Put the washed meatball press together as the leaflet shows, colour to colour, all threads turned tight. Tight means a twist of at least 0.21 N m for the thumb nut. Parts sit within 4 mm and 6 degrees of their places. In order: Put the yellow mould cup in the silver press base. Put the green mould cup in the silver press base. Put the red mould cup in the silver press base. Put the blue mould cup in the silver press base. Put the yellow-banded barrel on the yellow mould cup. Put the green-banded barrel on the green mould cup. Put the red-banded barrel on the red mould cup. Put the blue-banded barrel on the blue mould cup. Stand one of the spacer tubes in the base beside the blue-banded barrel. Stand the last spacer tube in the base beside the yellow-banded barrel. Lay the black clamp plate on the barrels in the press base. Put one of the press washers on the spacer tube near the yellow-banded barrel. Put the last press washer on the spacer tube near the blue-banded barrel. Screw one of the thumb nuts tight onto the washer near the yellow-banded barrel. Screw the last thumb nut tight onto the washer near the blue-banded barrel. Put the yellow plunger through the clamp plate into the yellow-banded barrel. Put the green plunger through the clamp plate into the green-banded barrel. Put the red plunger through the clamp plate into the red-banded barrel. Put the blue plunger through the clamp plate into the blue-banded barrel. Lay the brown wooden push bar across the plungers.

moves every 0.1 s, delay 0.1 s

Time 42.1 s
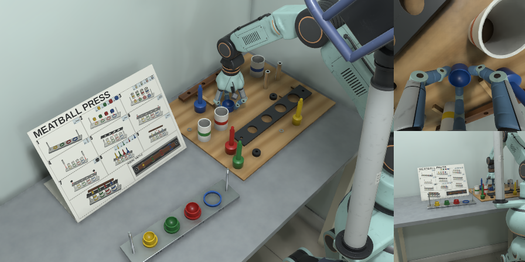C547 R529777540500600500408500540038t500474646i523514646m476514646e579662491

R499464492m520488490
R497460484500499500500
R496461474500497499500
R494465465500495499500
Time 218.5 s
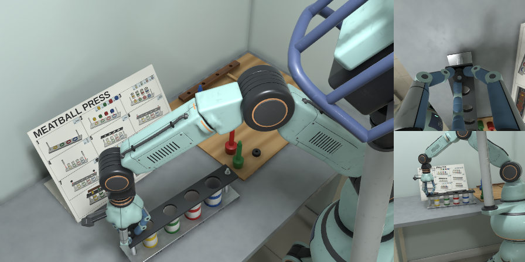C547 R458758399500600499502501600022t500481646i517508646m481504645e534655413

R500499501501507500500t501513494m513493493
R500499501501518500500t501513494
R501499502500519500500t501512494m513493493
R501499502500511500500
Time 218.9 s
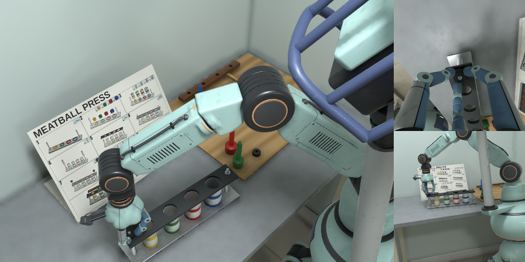C547 R458758399500600500514500599022t500482646i518507646m481507645e534655413

hold
hold
R501499502500512500500t501511495i481502492
R500499501500522500500
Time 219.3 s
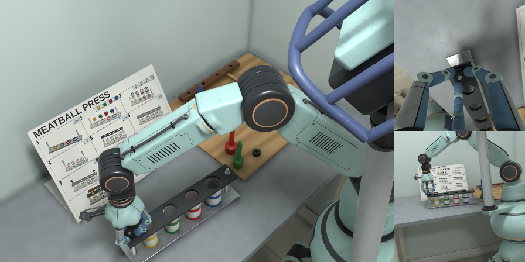C547 R458758399500600500525500597022t500482646i517509646m482508645e534655413

R500499501500517500500t501513494i482498492m513491493
hold
Rt501513494i481499491m512488492
hold
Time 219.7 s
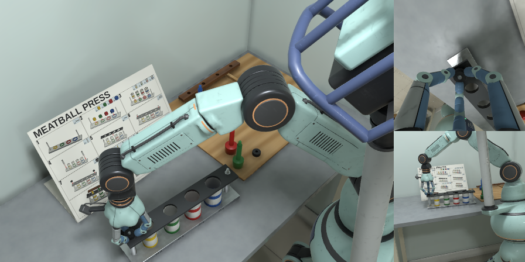C547 R458758399500600500542500591022t500482646i517509646m483510645e534655413

R500499502500502500500
R500499502500508500500
R500499501500513500500
R500499501500510500500
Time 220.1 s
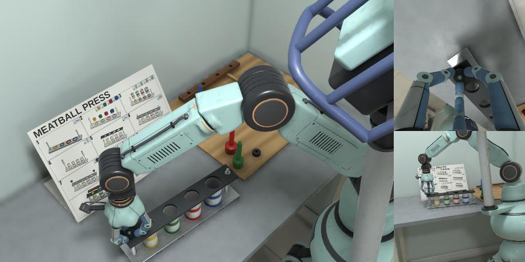C547 R458758399500600500548500588022t500482646i517509646m483510645e534655413

hold
Rt501513494i480500491m513487492
hold
R501499501500502500500i479500491m514486491
R501499501500508500500
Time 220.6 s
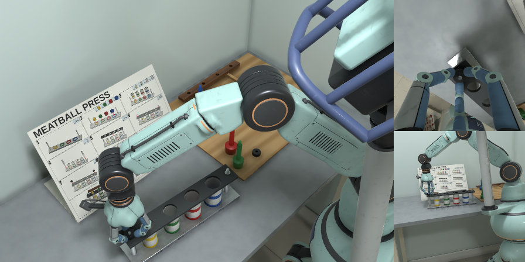C547 R458757399500600500553500585022t500482646i517508645m483511646e534655413

R501499501500513500500
R501499501500510500500
Rt501513494i479502491
hold
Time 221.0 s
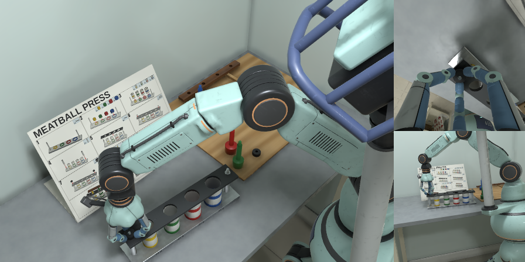C547 R458757399500600500563501578022t500483646i517507645m483511645e534655413

R502499501
R502499501500502500500t501512495i480503492m513486492
R502499501500508499500
R502499501500513499500
R501500501501509500500t501512494i482501492m511487492
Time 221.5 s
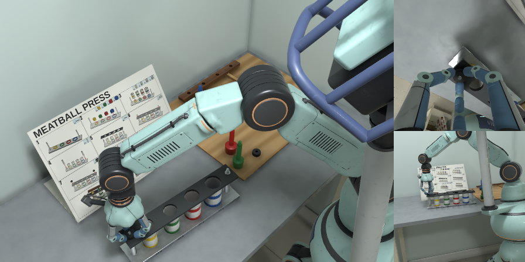C547 R458757399500600499568500573022t500482647i515512645m483510645e534655413

R501500501501504500500t501512494i486497493m509487493
Rt501511495i487497494m508488494
Rt501511495i488497494
R500500500500502500500i487496494m509488494
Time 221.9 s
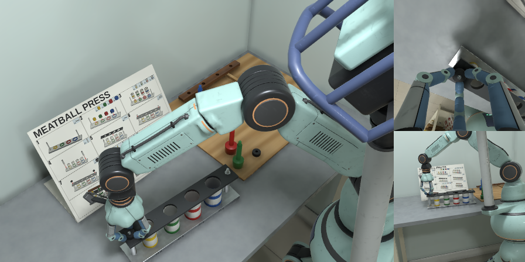C547 R458757399500600500572500569022t500481647i515512645m483510645e534655413

R500500500500507500500t501512494
R500500500500512500500
R500500501500510500500
Rt501513494i485496493m509487493
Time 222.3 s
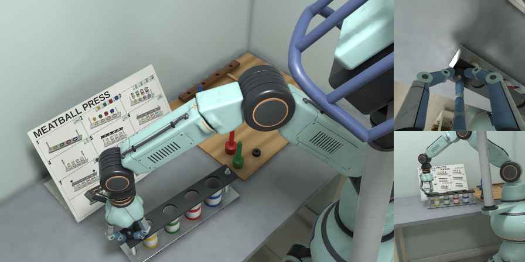C547 R458757399500600500578500562022t500481646i516511645m484510645e534655413

Ri484496492m510486492
Rt501514493m510485492
R500500500500502500500i484496492
R500499500500512500500m511485492
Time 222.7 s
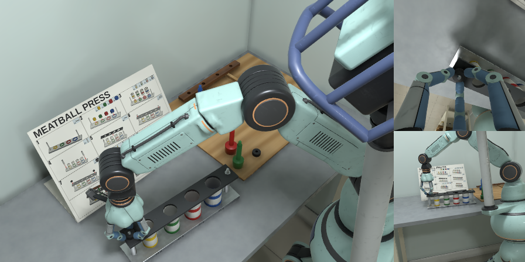C547 R458757400500600500580500560022t500481646i516510645m484511645e534655413

R500499500500521500500t501515493i483495492
R500500501500516500500m511484492
R500500501500507500500
Rt501515493
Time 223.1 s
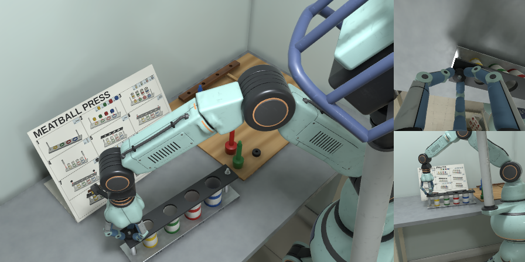C547 R458757400500600500591500542022t500481646i516509645m484512645e534655413

Rt501515493m510482491
Rt500511495i487496494m510490494
Rt500504498i495499498m503495498
Rt500499500i501501500m499500500
Rt500497500i503502500m497501500
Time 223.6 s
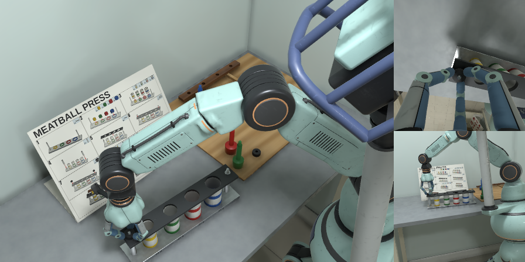C547 R458757400500600500591500542023t500480646i517508645m485512645e534655413

Rt500495500i504503500m495502500
Rt500490500i509506501m490503501
R500500499500499500500i507505501m492502501
R500499500500498500500t500495500
